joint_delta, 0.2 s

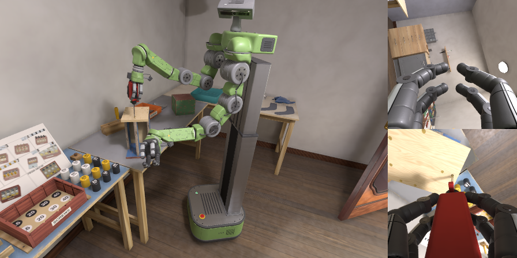R joints -23 27 69 30 122 145 32, 603 24 1227, 23 9 -97, -39 92 -1, 34, tips 17 -26 145, 18 25 145, -18 26 146, -18 -23 145. L joints 16 -1 32 65 56 81 55, 502 561 1173, 8 97 21, 17 -22 96, 11, tips 18 14 147, 18 -14 146, -18 -14 147, -18 14 146. Torso joints 835. Base. Camera 459 1170 1620, -17 -87 -47, -98 16 5

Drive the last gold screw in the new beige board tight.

R502499473504513488512485t501540479i500448466m500446465r500550467 L500504499496500500499501t500500500i500500500m500500500r500500500 T499 B500500500
